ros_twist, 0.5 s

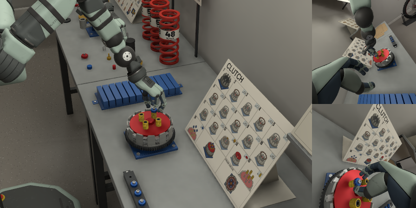R 517 -217 128, -1 -1 -100, 71 -70 0, 28, tips 13 19 104, 20 59 105, 6 60 105, -8 33 55. L 458 31 253, -5 -26 -97, -51 84 -20, 29, tips 13 -18 105, 20 -60 105, 5 -60 106, -8 -34 55. Base. Camera 95 -1469 1054, 27 78 -57, 94 -33 -1

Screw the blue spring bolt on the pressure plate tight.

right_twist: {linear: {x: -0.002, y: -0.002, z: -0.004}, angular: {x: 0.01, y: 0.02, z: 1.92}}
right_gripper: {position: 0.028}
right_thumb: {thumb_x: 0.000, thumb_y: 0.000, thumb_z: 0.000}
right_index: {index_x: 0.000, index_y: 0.000, index_z: 0.000}
right_middle: {middle_x: 0.000, middle_y: 0.000, middle_z: 0.000}
right_ring: {ring_x: 0.000, ring_y: 0.000, ring_z: 0.000}
left_twist: {linear: {x: 0.000, y: -0.001, z: 0.000}, angular: {x: 0.00, y: 0.00, z: 0.00}}
left_gripper: {position: 0.029}
left_thumb: {thumb_x: 0.000, thumb_y: 0.000, thumb_z: 0.000}
left_index: {index_x: 0.000, index_y: 0.000, index_z: 0.000}
left_middle: {middle_x: 0.000, middle_y: 0.000, middle_z: 0.000}
left_ring: {ring_x: 0.000, ring_y: 0.000, ring_z: 0.000}
cmd_vel: {linear: {x: 0.000, y: 0.000}, angular: {z: 0.000}}
